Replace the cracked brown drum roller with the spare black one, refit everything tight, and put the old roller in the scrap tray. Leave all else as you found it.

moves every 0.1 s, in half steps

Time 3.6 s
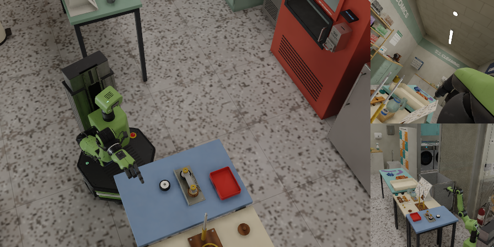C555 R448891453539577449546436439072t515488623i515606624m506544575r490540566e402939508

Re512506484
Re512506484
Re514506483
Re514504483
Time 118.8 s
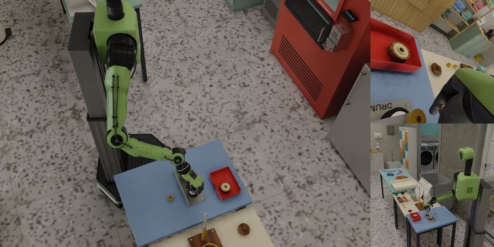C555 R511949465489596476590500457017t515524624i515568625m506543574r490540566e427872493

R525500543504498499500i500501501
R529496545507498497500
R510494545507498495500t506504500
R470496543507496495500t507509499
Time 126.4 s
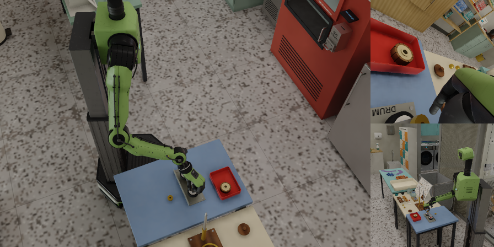C555 R512950466488596476591500458018t513523625i515569626m506543574r490540566e428873495

R526496547507496495500
R510494545507498495500
R470496543507496495500t506508499
R447502519t503506499
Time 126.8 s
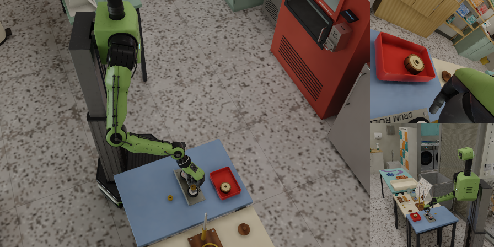C555 R512949475492598480592500460019t515523625i515570625m506543574r490540566e425874497

R461502481500502500500t500501500
R479500458496504501500
R470504452495504505500t499499500
R484504453493504505500i499492499
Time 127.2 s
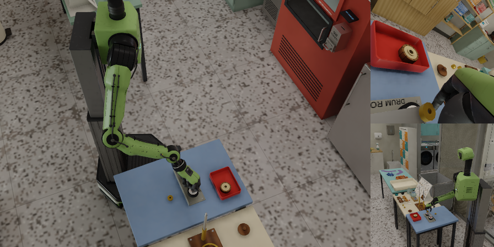C555 R505950468491597478591500459020t515524624i515576626m506543574r490540566e421870493

R528502457491504504500i500490499
R554498479i500495499
R543498520500500500500i500499500
R525498543504498499500i500501500
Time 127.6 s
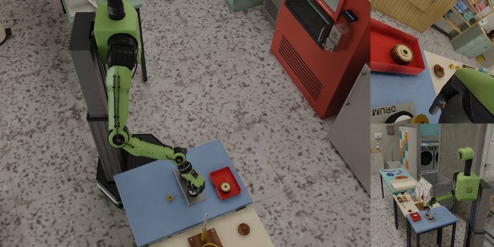C555 R512950466489596476591500458017t513523624i515568625m506543574r490540566e428873494

R526496547507498497500
R510494545507498495500t506505500
R470496543507496495500t507508499
R446502521t503506499
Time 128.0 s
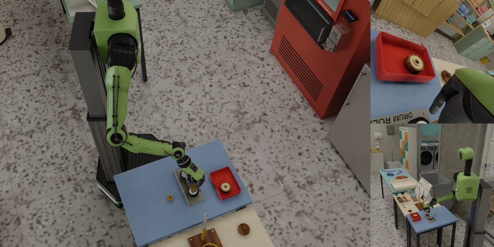C555 R510949476491598480592500461017t516524624i515570625m506543574r490540566e425874497

R461502483500500500500t500501500
R479500458496502501500
R470502450495504505500
R484504451493506505500t499499500i498493499
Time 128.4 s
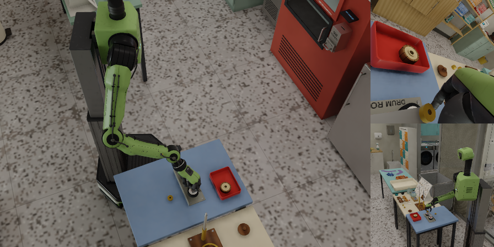C555 R505949469490597478591500460020t516524624i515575626m506543574r490540566e421870493

R526502455493506505500i499490499
R554498479i500496500
R541498519500500500500i500499500
R523498542504498499500
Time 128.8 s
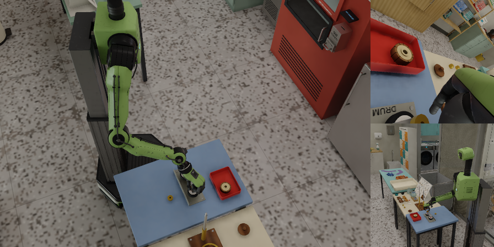C555 R512950467489597476591500458020t511521624i515570625m506543574r490540566e428873495

R526496547505496497500
R512496546507496495500t506504500
R473494547508496493500t510508500
R448500521
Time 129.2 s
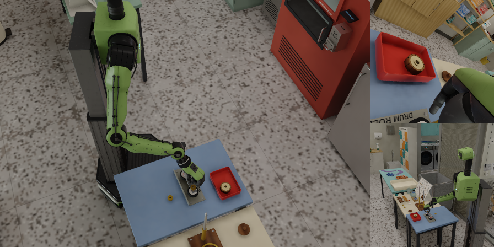C555 R512949475492598480592500460019t515523624i515570625m506543574r490540566e425874497

R461500481500502500500t500501500
R490500463493496503500
R507504467486486507500
R508504473484478509500i497501500
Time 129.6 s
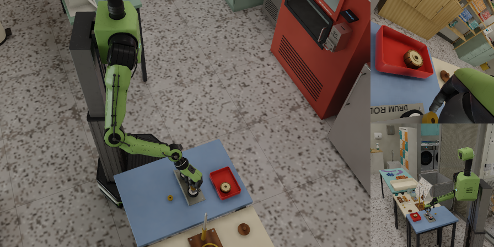C555 R509949472492597476594499465018t515524624i516571626m506543574r490540566e423872494

R505504489489478506500
R500500498489478502500
R501498504489476502500
R501498504489476502500
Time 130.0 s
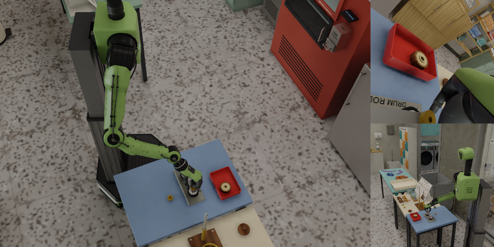C555 R510949470494594465599500483018t515524624i515570625m506543574r490540566e422872494

R501500504489478502500
R500502502492484500500
R498502500496492501500
R498500500
